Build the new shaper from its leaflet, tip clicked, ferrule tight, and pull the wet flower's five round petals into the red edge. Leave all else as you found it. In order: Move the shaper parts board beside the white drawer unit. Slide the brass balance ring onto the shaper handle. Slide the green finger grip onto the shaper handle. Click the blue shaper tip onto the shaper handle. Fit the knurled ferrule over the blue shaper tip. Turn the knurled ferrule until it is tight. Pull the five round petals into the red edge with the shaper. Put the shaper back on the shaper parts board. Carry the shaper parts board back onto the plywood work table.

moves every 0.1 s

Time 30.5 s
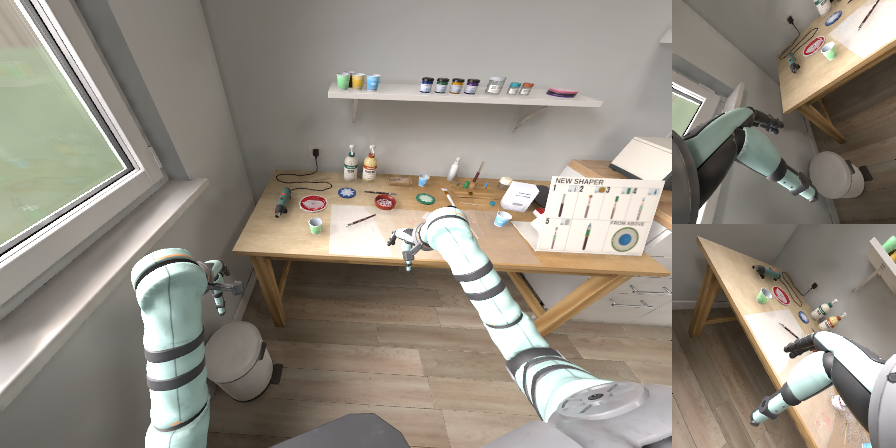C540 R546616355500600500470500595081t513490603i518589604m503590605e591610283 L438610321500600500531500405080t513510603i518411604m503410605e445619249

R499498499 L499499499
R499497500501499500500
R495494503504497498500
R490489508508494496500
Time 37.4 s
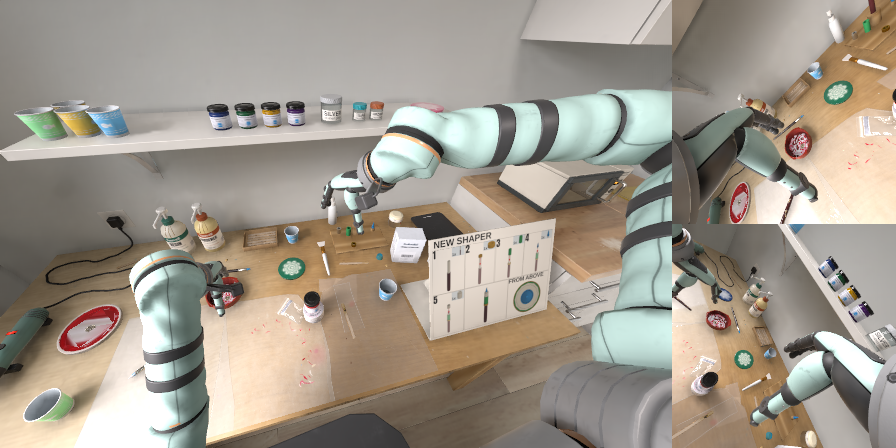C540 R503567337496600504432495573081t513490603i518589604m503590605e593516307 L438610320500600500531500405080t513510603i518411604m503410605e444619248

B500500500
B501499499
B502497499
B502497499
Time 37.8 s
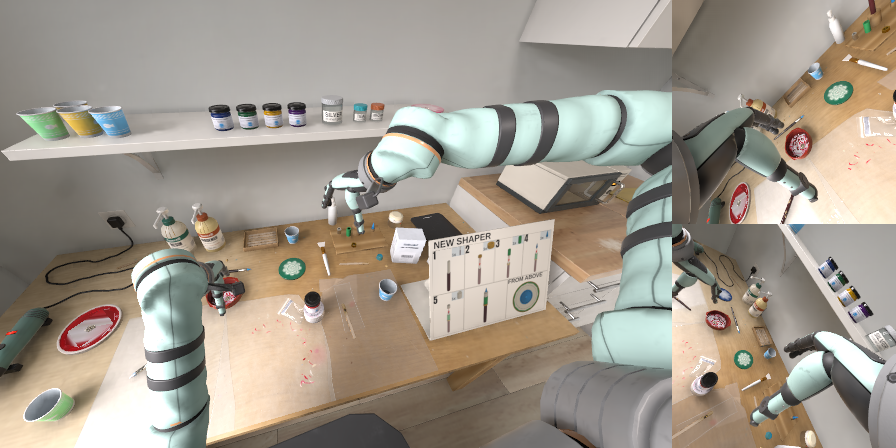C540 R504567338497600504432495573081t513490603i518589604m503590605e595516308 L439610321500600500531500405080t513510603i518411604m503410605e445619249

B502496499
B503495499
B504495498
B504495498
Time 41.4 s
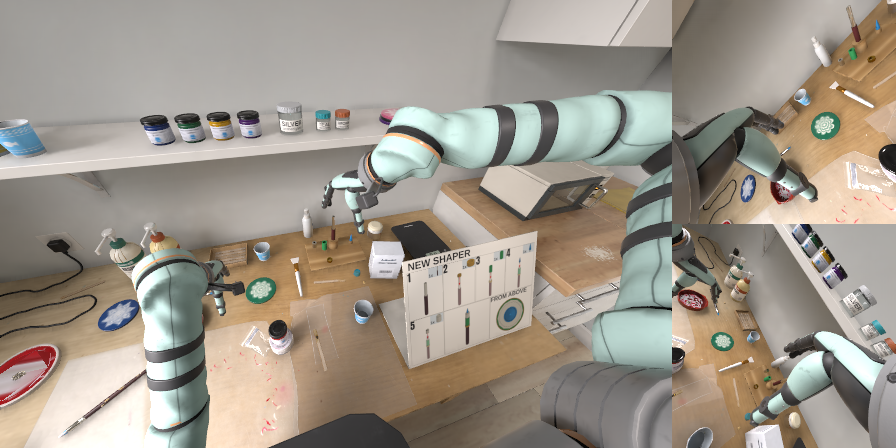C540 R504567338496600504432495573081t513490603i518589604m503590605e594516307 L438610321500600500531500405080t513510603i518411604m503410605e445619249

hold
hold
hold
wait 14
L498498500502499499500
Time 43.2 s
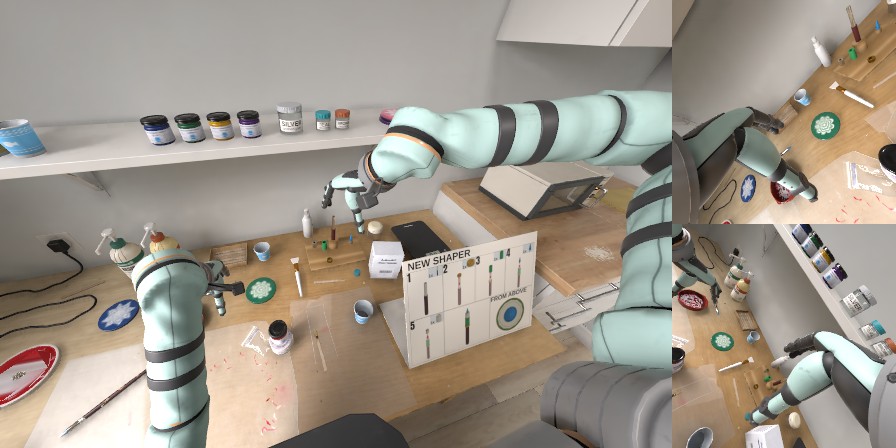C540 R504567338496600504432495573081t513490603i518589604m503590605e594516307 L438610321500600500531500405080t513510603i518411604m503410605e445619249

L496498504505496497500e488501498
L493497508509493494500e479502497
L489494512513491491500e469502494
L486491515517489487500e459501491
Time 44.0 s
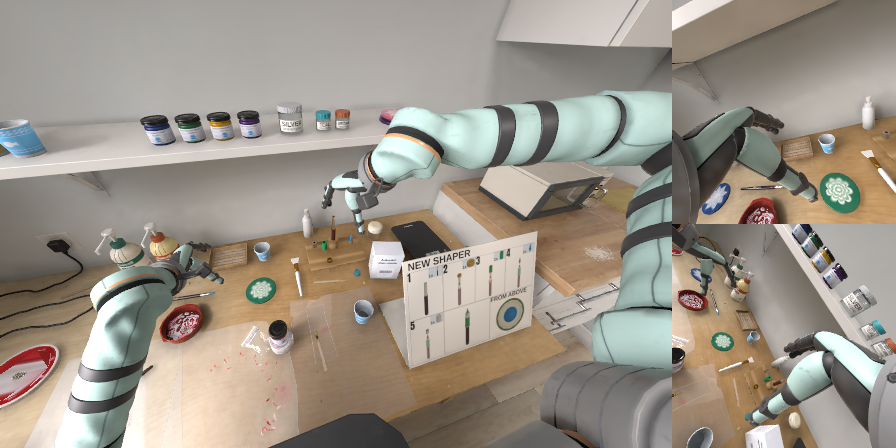C540 R504567338496600504432495573081t513490603i518589604m503590605e594516307 L429600335531581550560524423080t513510603i518411604m503410605e414617240

L484472505524498474500e439476473
L487469499521501473500e442469471
L490469493518505473500e447464471
L493470488515508473500e454460471
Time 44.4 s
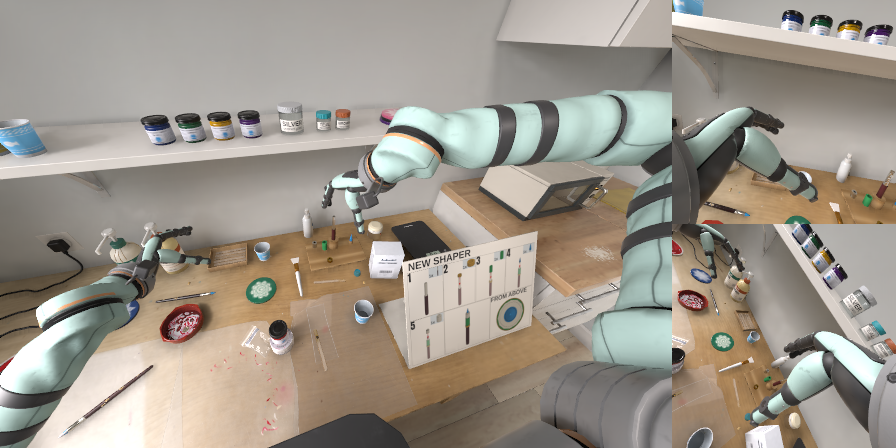C540 R504567338496600504432495573081t513490603i518589604m503590605e595516307 L424587335559546567567520428080t513510603i518411604m503410605e389604228

L495472484511510474500e461459472
L497475482508511477500e468459476
L497478481505511479500e475463479
L498482483502510482500e482468483
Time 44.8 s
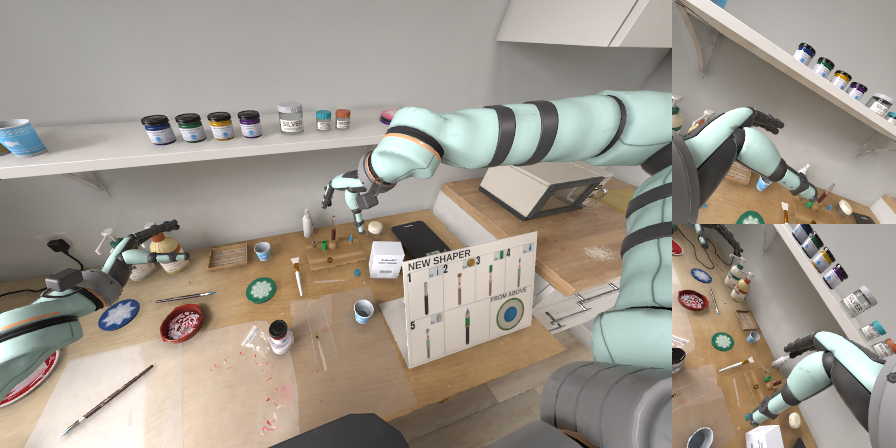C540 R504567338497600504432495573081t513490603i518589604m503590605e595516308 L423577328577519561561507421080t513510603i518411604m503410605e375587218

L499486487501508487500e487474488
L500490491501505492500e492483493
L500494494500503496500e496491496
L501497497e499497499
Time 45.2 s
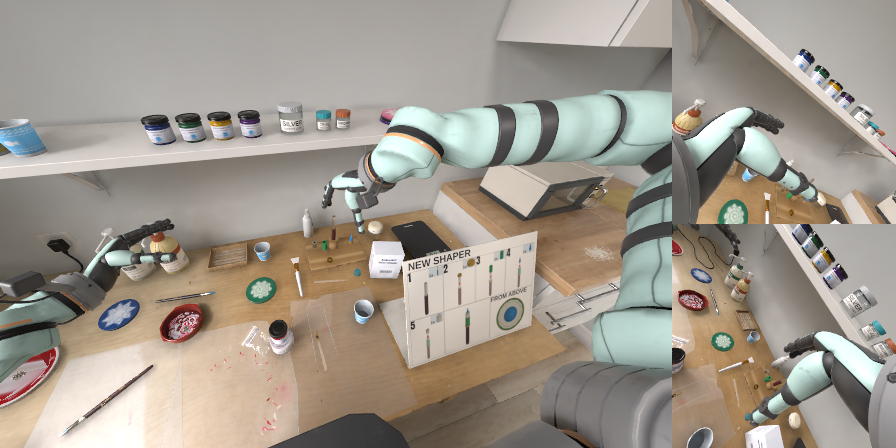C540 R504567338497600504432495573081t513490603i518589604m503590605e595516308 L423572324584507554554500416080t513510603i518411604m503410605e371579214

Le500500501
hold
hold
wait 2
L501497498
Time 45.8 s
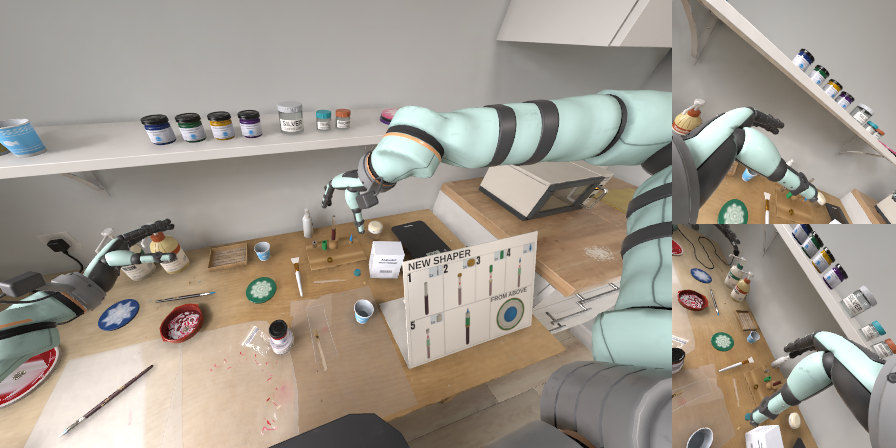C540 R504567338497600504432495573081t513490603i518589604m503590605e595516308 L423572324584507554554500416080t513510603i518411604m503410605e371579214

hold
hold
hold
R501500499 L501500499
R501505499e500511504 L501504500e502510501
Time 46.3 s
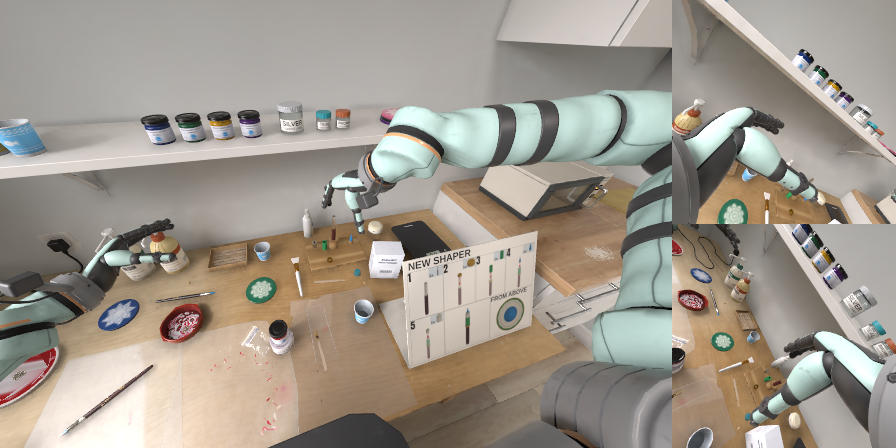C540 R504567338497600504432495573081t513490603i518589604m503590605e595516308 L423572324584507554554500416080t513510603i518411604m503410605e371579214

R500512500e501522507 L501511500e502521502
R500518501e500529508 L501518500e502529502
R500523501499500500500e501533509 L500524500e502533501
R500527500e501534509 L500527500e503534501
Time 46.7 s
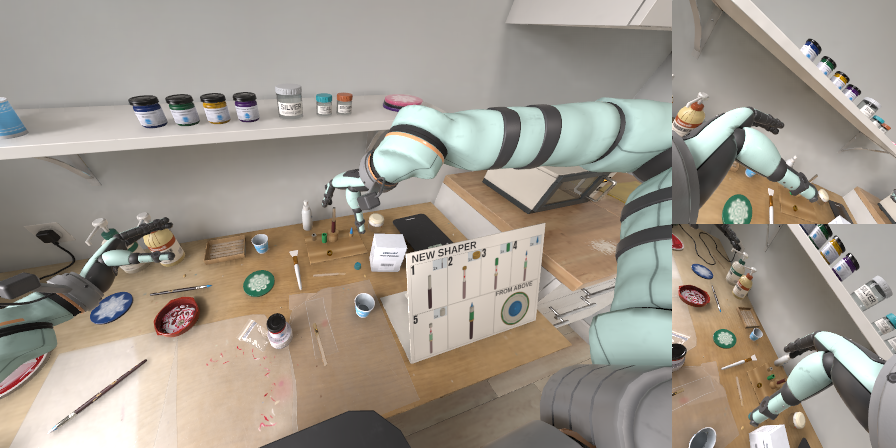C541 R504568336497600503432495573081t513490603i518589604m503590605e596521309 L424573322584507554554500416080t513510603i518411604m503410605e373584212

R501526499e501532509 L501525500500500499500e503533501
R501519498e501527507 L501518499e502528502
R501515498e500523506 L501515498500500500500e500524502
R501517499e500525507 L501517498e500525502
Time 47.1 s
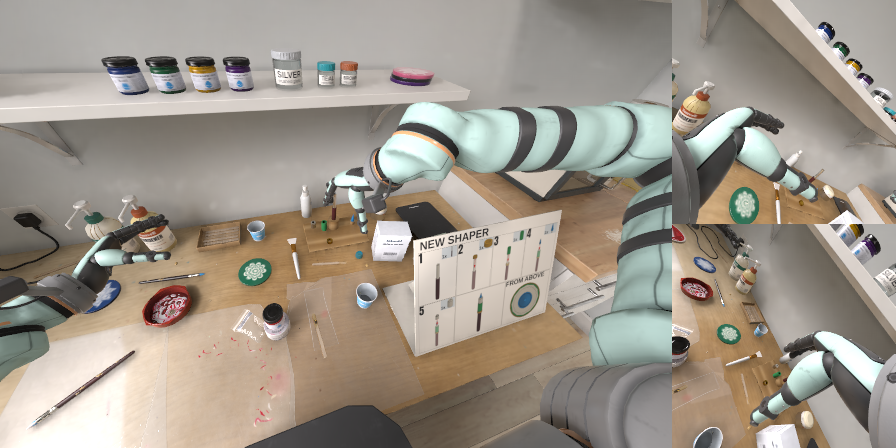C543 R506568330497600503432496573081t513490603i518589604m503590605e598522306 L426573317584507554554499416080t513510603i518411604m503410605e375585206

R500518499e500526507 L501518499e500526503
R500519499e500527508 L500519500e500528503
R501520499e500529508 L500519500e501529503
R501518499e500527508 L501517499e501527503
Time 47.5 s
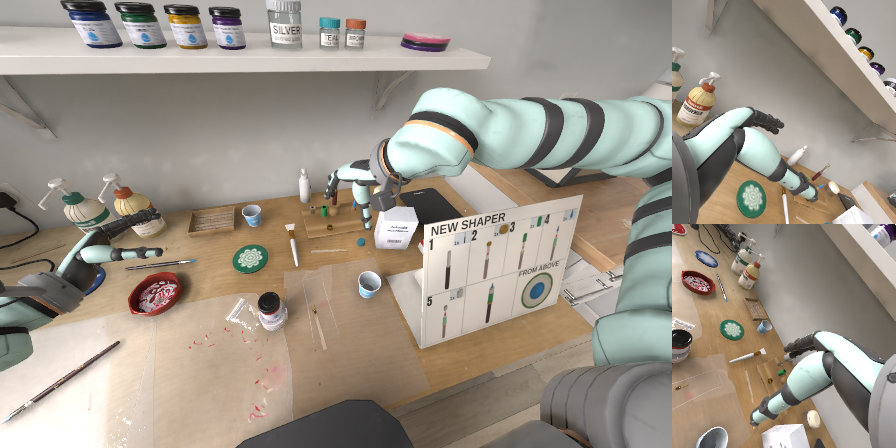C546 R508566326497600503432496574081t513490603i518589604m503590605e600524304 L427571312584507554554499416080t513510603i518411604m503410605e377588203

R501516498e499525508 L501516498e501526502
R501514498e499525508 L501515497e500526503
R501512498e499526508 L501511498501500500500e499526505
R501506498501500500500e499521507 L501506498e499521505
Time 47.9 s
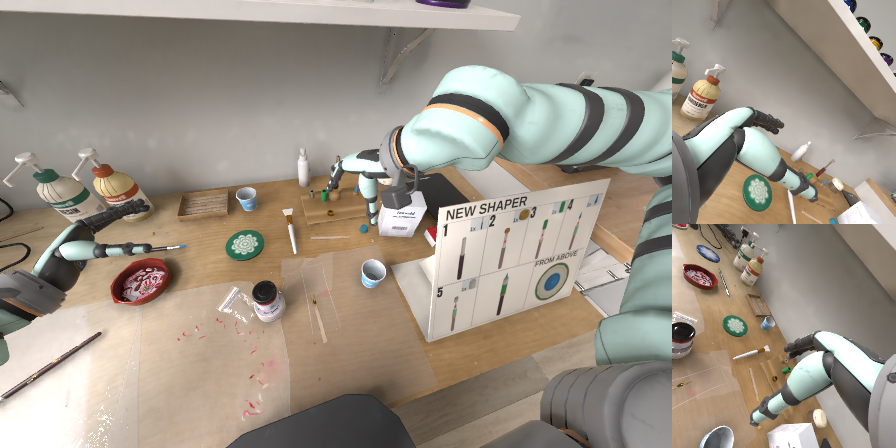C549 R510562319497600503433496574081t513490603i518589604m503590605e602523300 L430567305584507554554499416080t513510603i518411604m503410605e379587197

R501500498e499510504 L501499498e501511503
L502497498501500500500e502503502
Le501500501
hold
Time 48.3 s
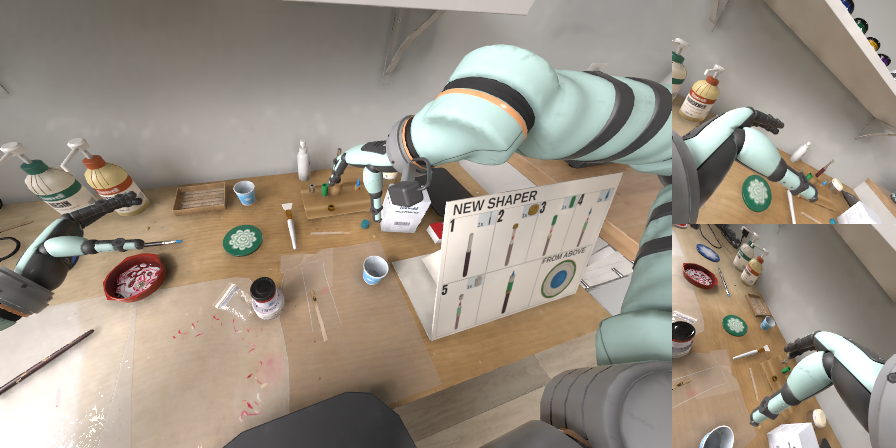C549 R511560317497600504433495574081t513490603i518589604m503590605e603523300 L430564304584507554554500416080t513510603i518411604m503410605e379587197

hold
R500493501
R500484500
R500477499
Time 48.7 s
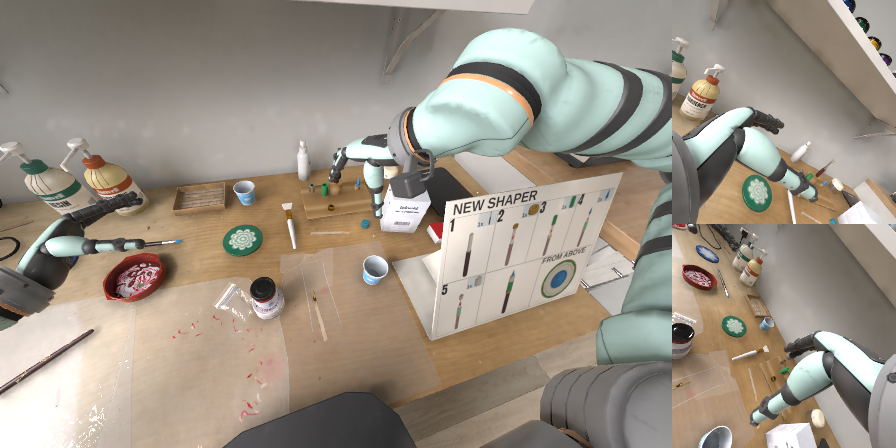C549 R511558317497600504433495574081t513490603i518589604m503590605e603522299 L430565304584507554554500416080t513510603i518411604m503410605e379587196

R501472498
R501467499 L500499499
R500466499
R500470499
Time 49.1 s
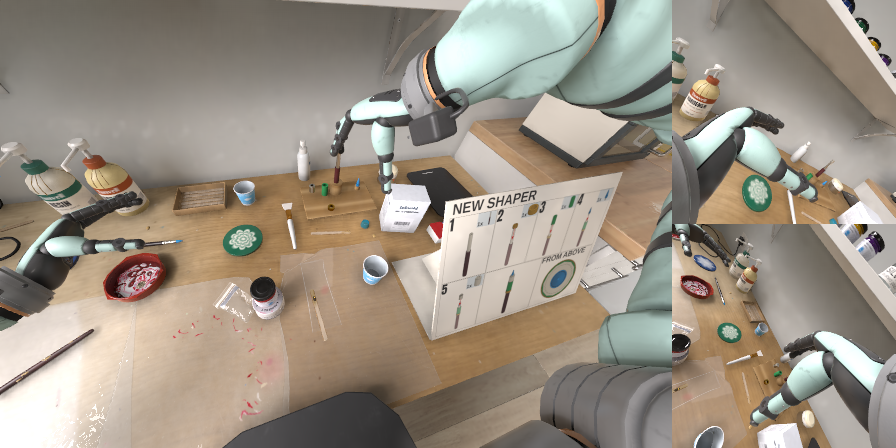C549 R511543317497600504433495574081t513490603i518589604m503590605e601517299 L430565304584507554554500416080t513510603i518411604m503410605e379587197

R500476499
R501482499
R501488499
R501494499
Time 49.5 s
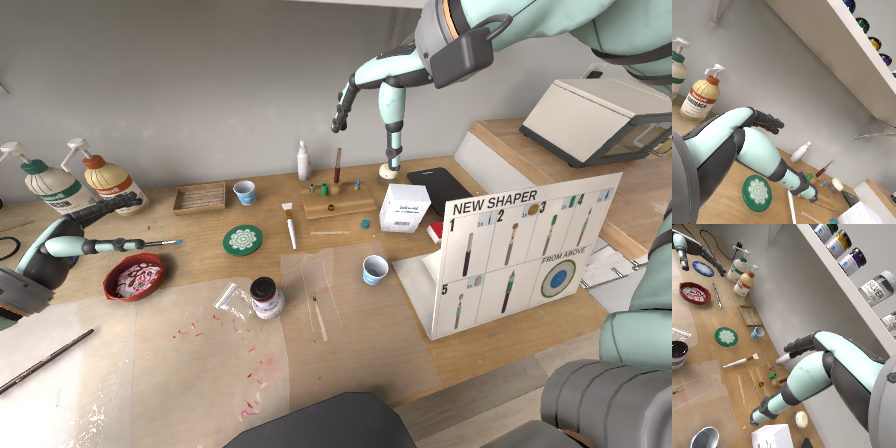C549 R511535317497600504433495574081t513490603i518589604m503590605e599514299 L430565304584507554554500416080t513510603i518411604m503410605e379587197

hold
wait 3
R501498499
hold
hold
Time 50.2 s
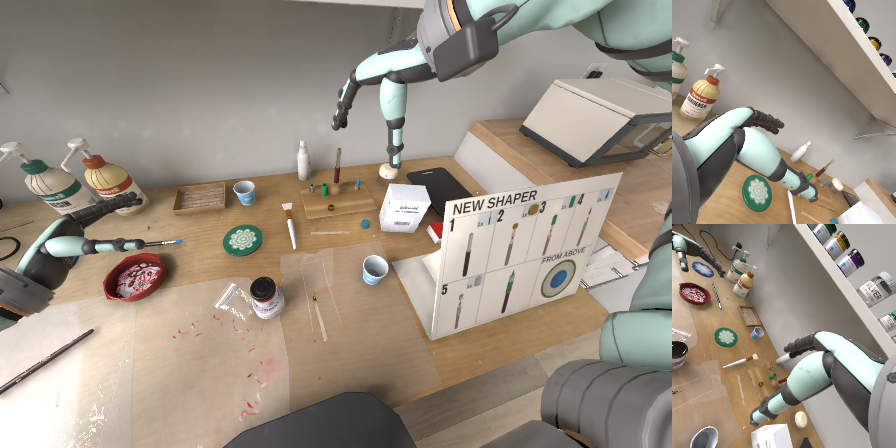C549 R511535317497600504433495574081t513490603i518589604m503590605e599514298 L430565304584507554554500416080t513510603i518411604m503410605e379587196

hold
B500496499
B500483498
B499468497
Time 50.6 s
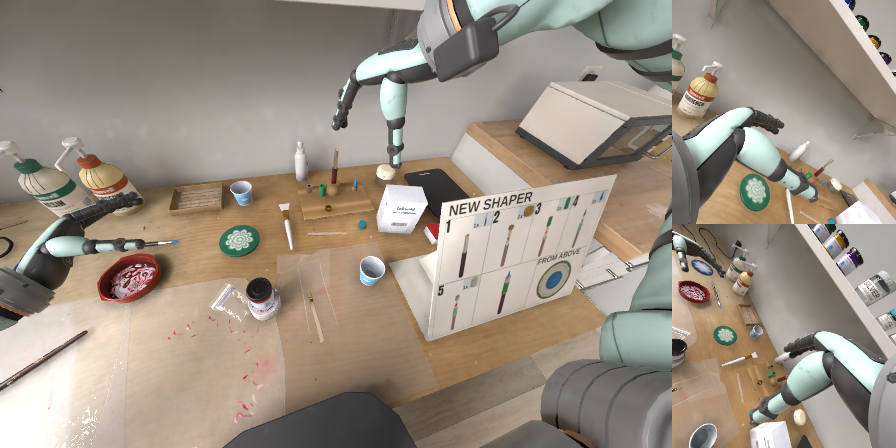C549 R511534317497600504433495574081t513490603i518589604m503590605e602514299 L431565304584506554554500416080t513510603i518411604m503410605e382587197

B498457495
B498453494
B499457495
B500469496
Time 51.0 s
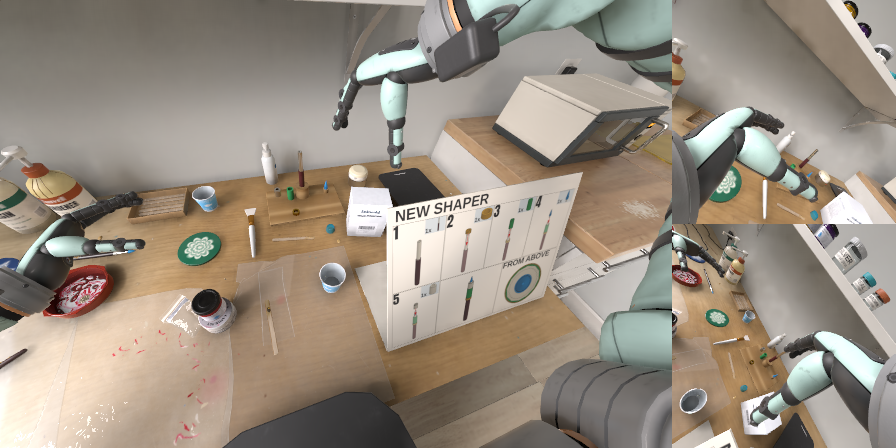C549 R510535317496600504433495574081t513490603i518589604m503590605e595514297 L430564304584508554554500416080t513510603i518411604m503410605e375587195

B500486498
hold
hold
hold
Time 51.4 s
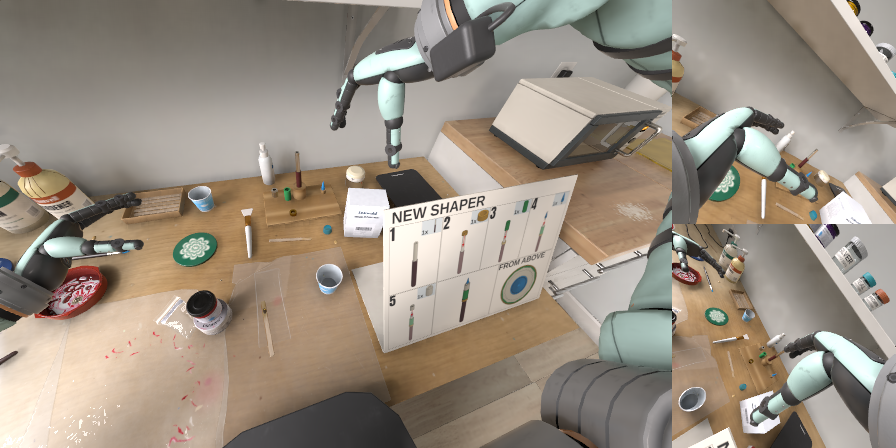C549 R511534317497600504433495574081t513490603i518589604m503590605e600514299 L430565304584506554554500416080t513510603i518411604m503410605e381587196

hold
hold
hold
hold
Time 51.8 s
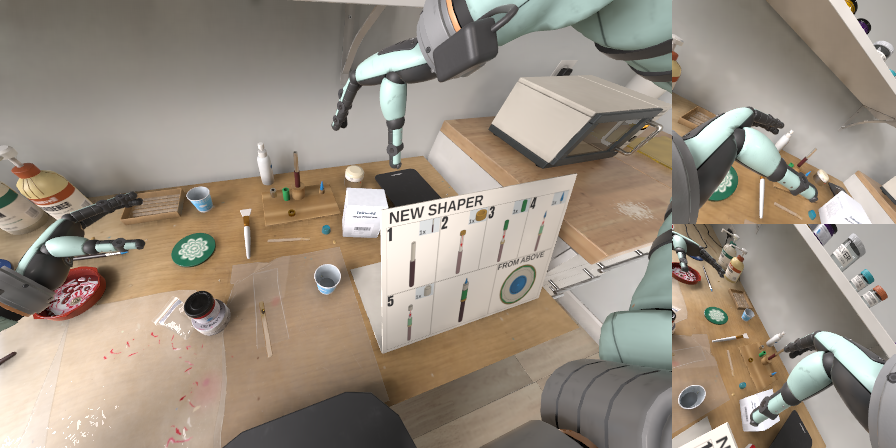C549 R511535317496600504433495574081t513490603i518589604m503590605e599514298 L430565304584507554554500416080t513510603i518411604m503410605e379587196

hold
hold
L504501506499500502500t500498501i500502501m500502500
L508503515498501504500t500493501i500507501m500508500
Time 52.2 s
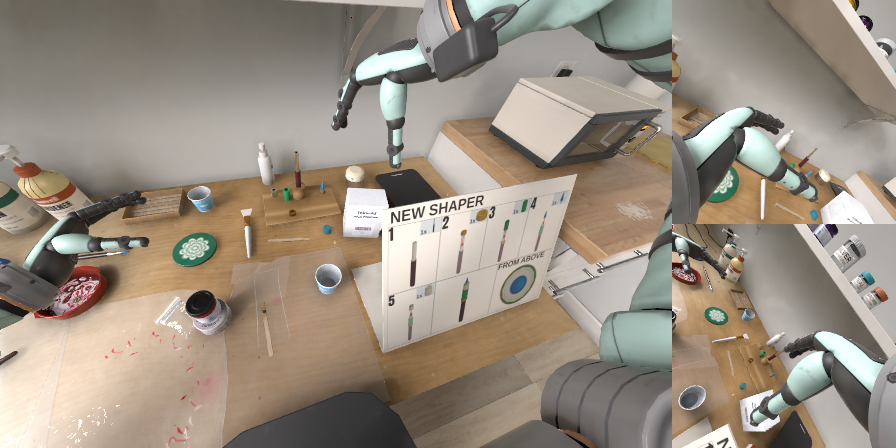C549 R511535317497600504433495574081t513490603i518589604m503590605e600514299 L431565305584508554554500416080t513510603i518411604m503411605e379587198

L511506523496501506500t500489501i500511501m500512500
L512509529495501508500t500488500i500512500m500512500
L515511536494501511500t500495500i500504500m500505500
L518512542493501512500t500496500i500503500m500504500
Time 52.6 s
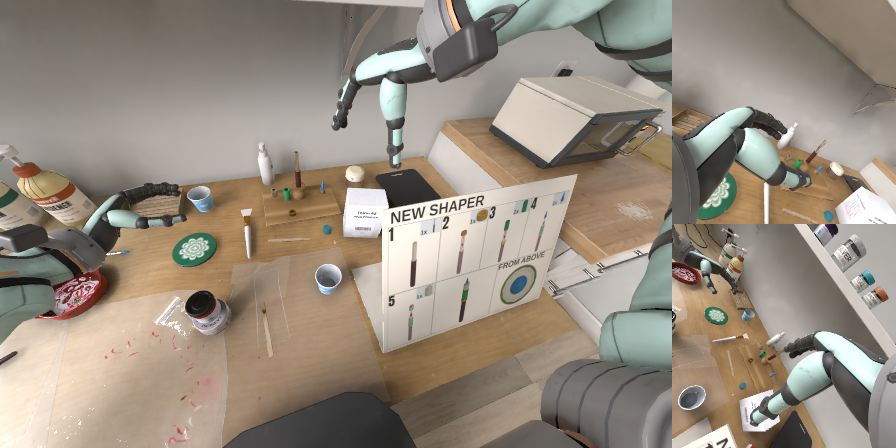C549 R511535317497600504433495574081t513490603i518589604m503590605e600514298 L437571320583524550552500414062t513498604i518423605m503423605e380587214

L520514547493501513500t500493500i500504500m500503500
L522515550492501515500t500498500i500501500m500502500
L523515551492502515500i500501500
L522516551492502515500i500499500
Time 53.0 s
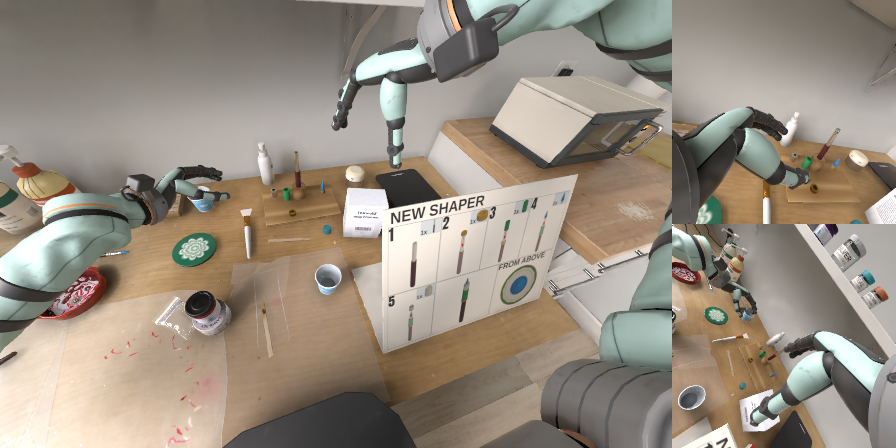C549 R511535317497600504433495574081t513490603i518589604m503590605e599514298 L446579343577546543549501413057t513495604i518426605m503426605e386584239

L522516551492501515500
L522515549492501514500
L520513545493501513500
L518512539494500512500
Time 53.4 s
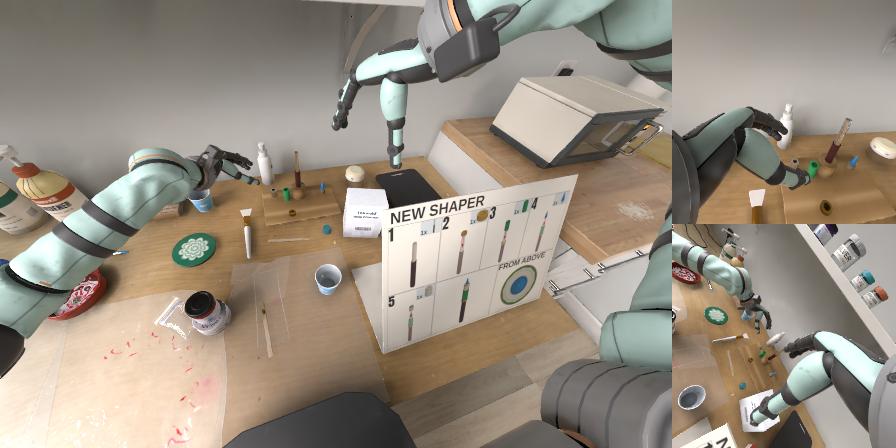C549 R511535317497600504433495574081t513490603i518589604m503590605e599514298 L455587363567565535546500411057t513496604i518425605m503426605e399576261

L515511529496500509500
L513511519498500505500
L510509511
L507506505500499501500
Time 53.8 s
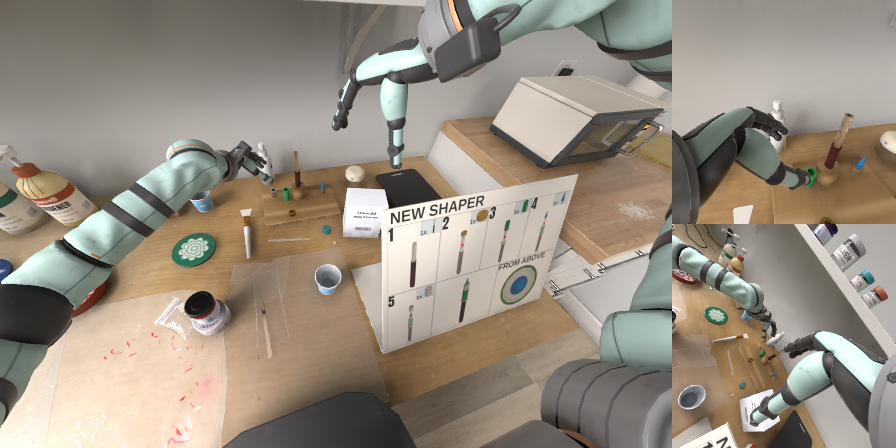C549 R511535317497600504433495574081t513490603i518589604m503590605e599514298 L460592371563570532546500411057t513496604i518425605m503426605e409573270

L504502501
hold
L500499499
hold
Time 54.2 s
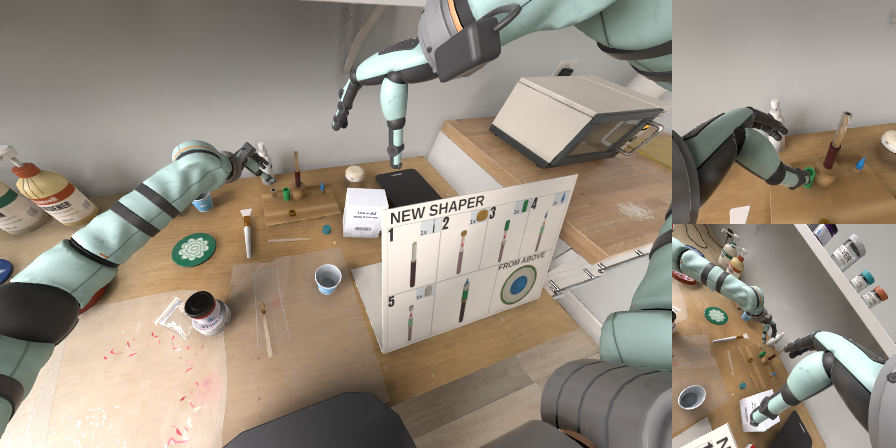C549 R511535317497600504433495574081t513490603i518589604m503590605e599514298 L461593372563571533546500411057t513496604i518425605m503426605e411574270

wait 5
L499498498
hold
hold
hold
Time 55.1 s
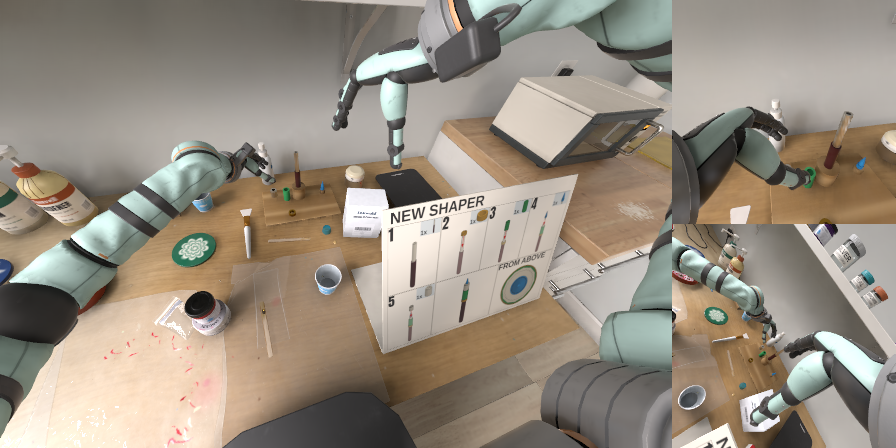C549 R511535317497600504433495574081t513490603i518589604m503590605e599514298 L460593372563571533546500411057t513496604i518425605m503426605e410574270

L505505501
L510512504
L515518506
L519521508
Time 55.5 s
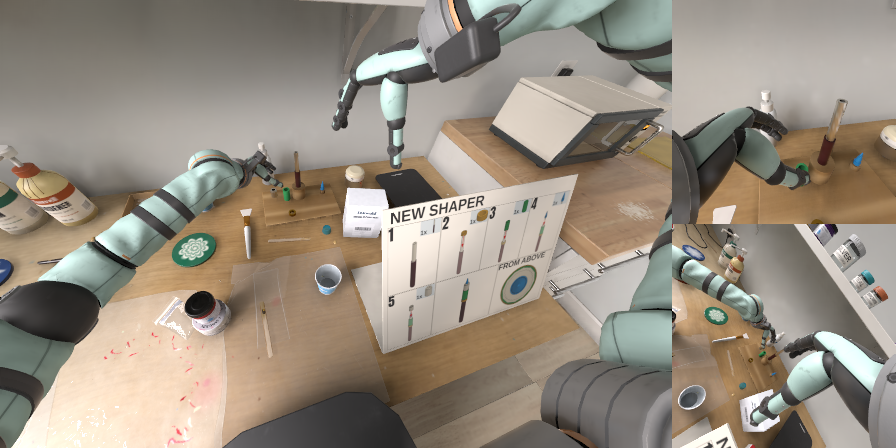C549 R511535317497600504433495574081t513490603i518589604m503590605e599514298 L464598374563571533546500411057t513496604i518425605m503426605e415576272

L518520507
L515516506
L513514505
L512513504
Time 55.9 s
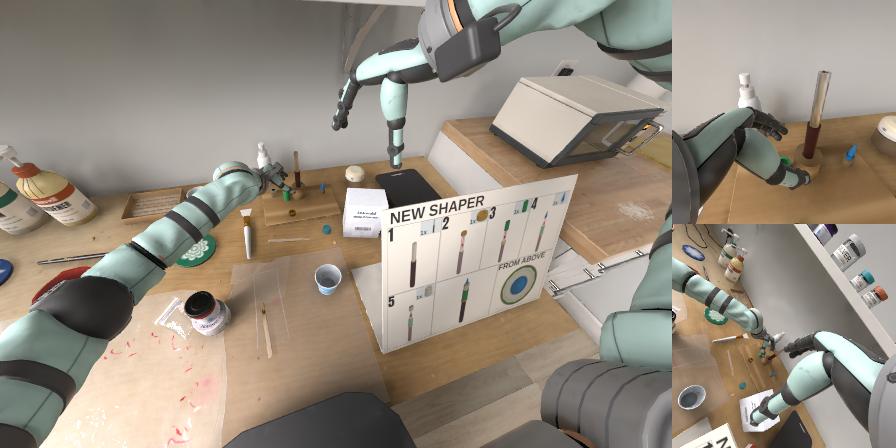C549 R511535317497600504433495574081t513490603i518589604m503590605e599514298 L472608378563571533546500411057t513496604i518425605m503426605e424577274

L512512504
L512512505
L510510504
L507507502
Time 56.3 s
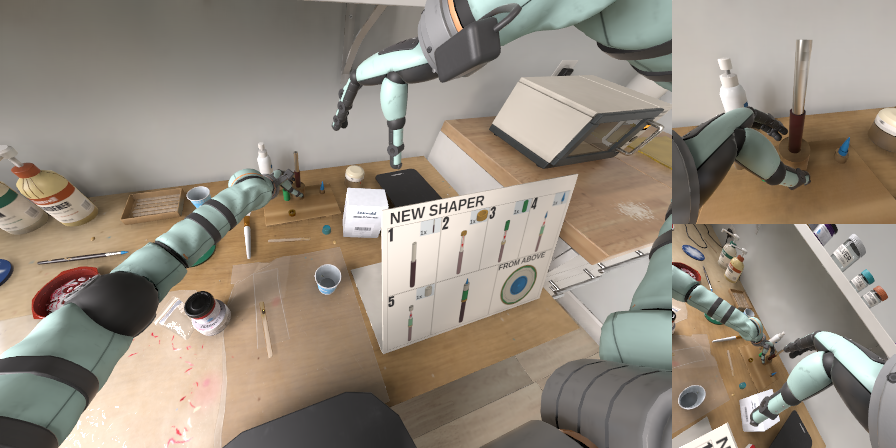C549 R511535317497600504433495574081t513490603i518589604m503590605e599514298 L477613380563571533546500411057t513496604i518425605m503426605e431577276

L503503500
hold
hold
Lt501494500i500506500m500506500
Lt502481500i500515500m500513501
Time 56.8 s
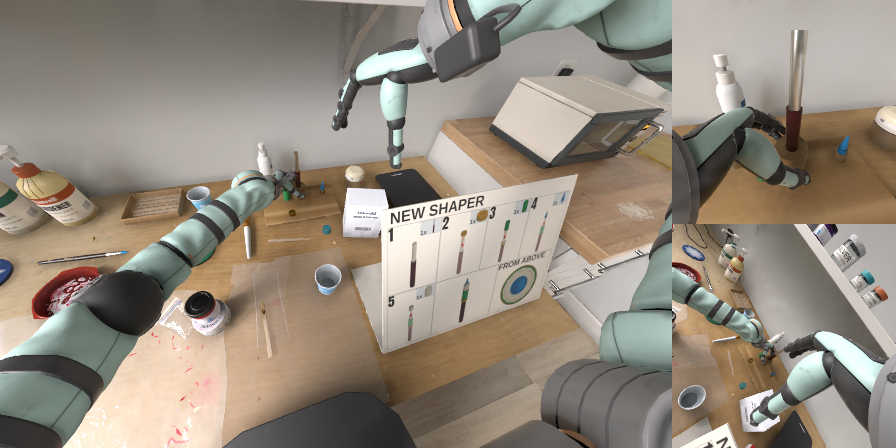C549 R511535317497600504433495574081t513490603i518589604m503590605e599514298 L478614381563571533546500411056t513495604i518426605m504427605e433577276

L500498498t502478500i502512501m499512501
Lt502480500i501510501m499512501
Lt501478498i501510500m500512499
Lt501474495i500511500m500513498
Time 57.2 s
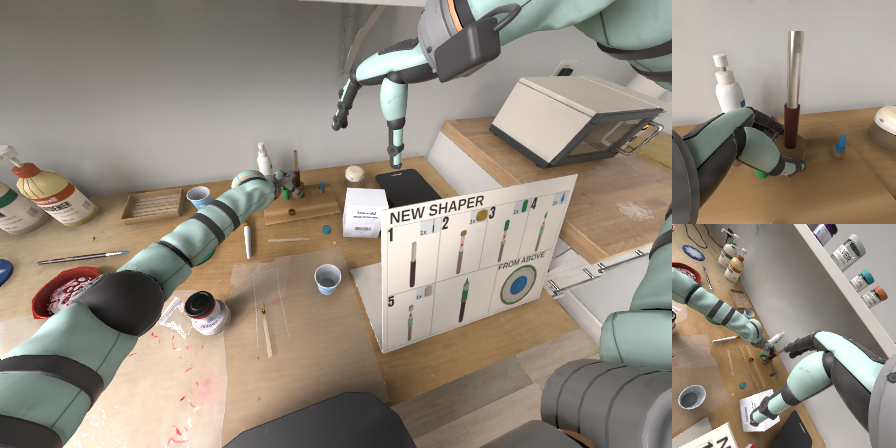C549 R511535317497600504433495574081t513490603i518589604m503590605e599514298 L478614381563571533546500411032t514481606i519437607m502437607e433577276

Lt501471493i500513499m501514497
Lt500471493i499512499
Lt499471492
Lt498471492
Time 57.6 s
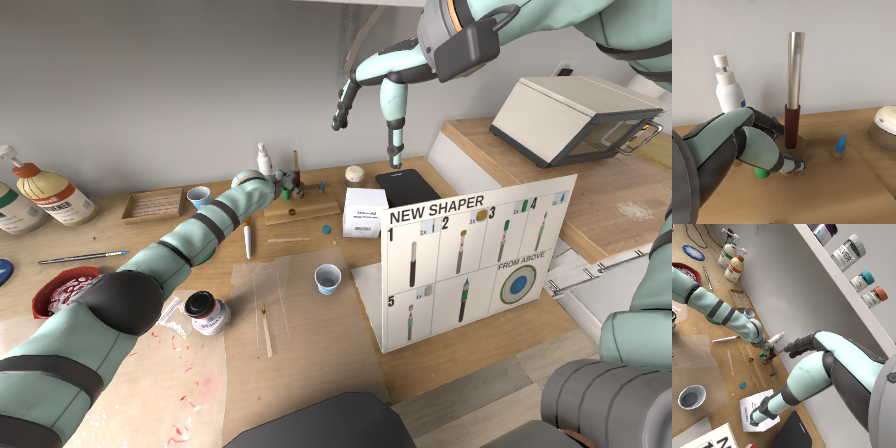C549 R511535317497600504433495574081t513490603i518589604m503590605e599514298 L478614381563571533546500411030t514481607i520437608m503438608e433577277

hold
hold
L500496499497497501500
L500494499493494502500
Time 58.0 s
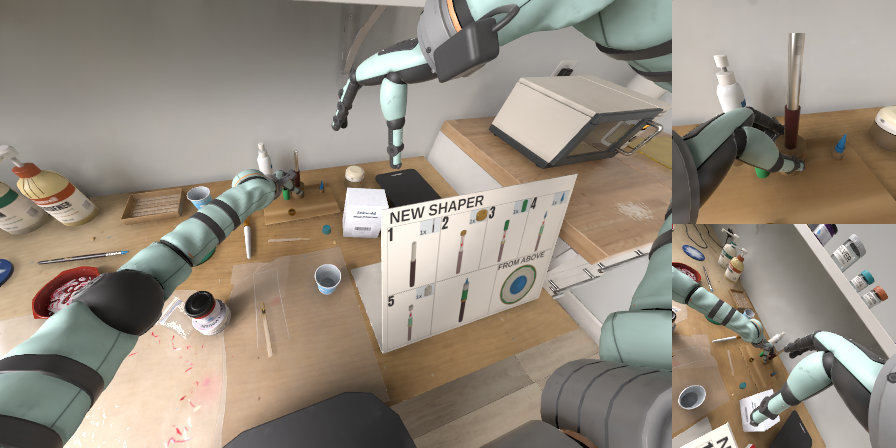C549 R511535317497600504433495574081t513490603i518589604m503590605e599514298 L478613381561572533548499412031t513480607i520437608m503437608e434577277

L500492499493493502500
L500490498493493501500
L500489497495495501500
L500490497497497501500
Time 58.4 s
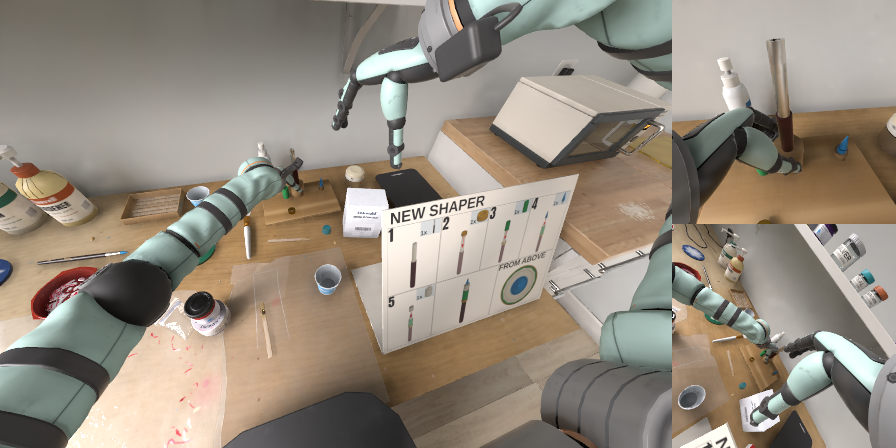C549 R511535317497600504433495574081t513490603i518589604m503590605e599514298 L478611381557576531556491418030t508480607i520438608m503436609e437573278

L500489498498498501500
L499487498
L499488498
L499491498
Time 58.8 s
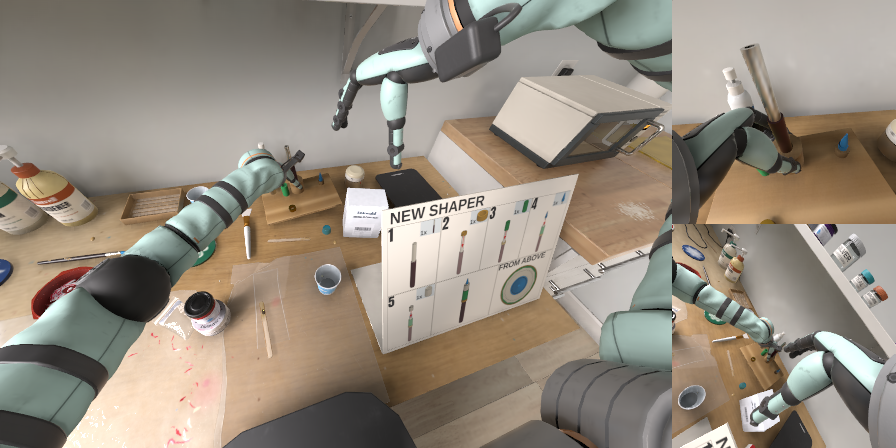C549 R511535317497600504433495574081t513490603i518589604m503590605e599514298 L478607381555577530558490419030t508479607i520439608m503435609e437572279

hold
L500496497
hold
hold
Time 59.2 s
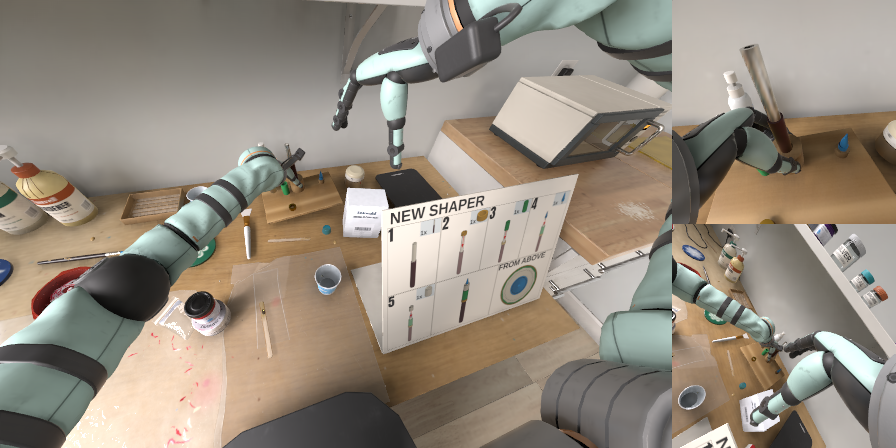C549 R511535317497600504433495574081t513490603i518589604m503590605e599514298 L478606381556577530558490419030t508479607i520439608m503435609e437571279

hold
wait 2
L499490498499500500500e501492503
L500483498499500501500e500488504
L500477498499500502500
